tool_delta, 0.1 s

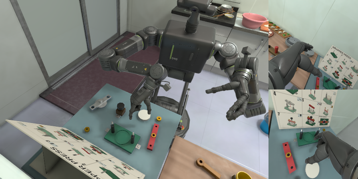R 64 634 463, 9 95 -29, -92 -3 -38, 58, tips 15 -3 125, 15 96 125, 6 44 74, -10 40 66, -22 40 59. L 330 421 375, -87 40 -27, -26 9 96, 96, tips 15 12 123, 21 -106 124, 4 -106 125, -13 -107 122, -28 -104 102. Camera 1515, 4 71 71, 100 -6 0

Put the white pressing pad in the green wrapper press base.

R480474501503478493501t500499499i500500500m500500500r500500500l501499501 L501500500500500500500
